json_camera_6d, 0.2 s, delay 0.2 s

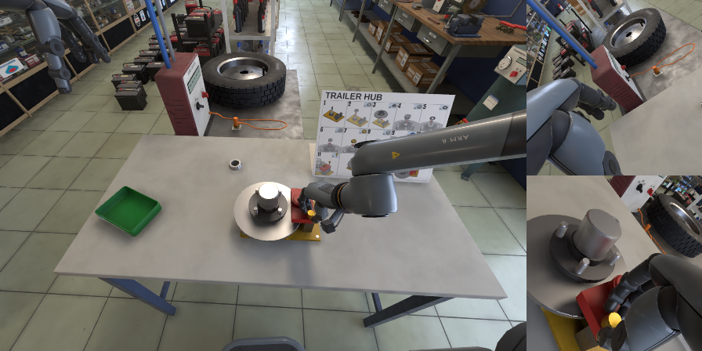R 129 103 591, -1 67 75, -48 -66 58, 18, tips 18 30 124, 25 64 125, 6 63 124, -14 43 57. L -314 -185 379, 0 66 75, 4 75 -66, 96, tips 17 13 122, 29 -106 123, 6 -107 125, -18 -107 121. Head -2 49. Camera 1479, 0 -66 -75
{"right": {"position": [0.129, 0.103, 0.591], "rotation": [-0.876, 0.352, -0.330, -0.482, -0.657, 0.580], "gripper": 0.018, "thumb": [0.018, 0.030, 0.124], "index": [0.025, 0.064, 0.125], "middle": [0.006, 0.063, 0.124], "ring": [-0.014, 0.043, 0.057]}, "left": {"position": [-0.314, -0.185, 0.379], "rotation": [0.999, -0.029, 0.025, 0.038, 0.751, -0.659], "gripper": 0.096, "thumb": [0.017, 0.013, 0.122], "index": [0.029, -0.106, 0.123], "middle": [0.006, -0.107, 0.125], "ring": [-0.018, -0.107, 0.121]}, "head": [-0.037, 0.851]}

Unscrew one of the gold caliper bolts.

{"right": {"position": [0.128, 0.101, 0.591], "rotation": [-0.975, 0.158, -0.154, -0.220, -0.724, 0.654], "gripper": 0.025, "thumb": [0.017, 0.027, 0.124], "index": [0.025, 0.067, 0.125], "middle": [0.006, 0.071, 0.125], "ring": [-0.013, 0.041, 0.066]}, "left": {"position": [-0.315, -0.185, 0.380], "rotation": [0.999, -0.030, 0.025, 0.039, 0.751, -0.660], "gripper": 0.096, "thumb": [0.017, 0.013, 0.122], "index": [0.029, -0.106, 0.123], "middle": [0.006, -0.107, 0.125], "ring": [-0.018, -0.107, 0.121]}, "head": [-0.037, 0.850]}
